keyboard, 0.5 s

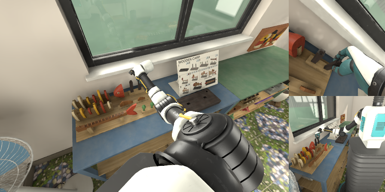R -40 611 687, -1 100 0, -40 0 92, 12, tips 15 34 124, 23 60 126, 7 60 125, -9 40 62, -21 40 56. Base. Head -43 49. Camera 740, 0 76 65, 100 0 0

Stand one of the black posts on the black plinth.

> r12 x12 little 1 -1 -1
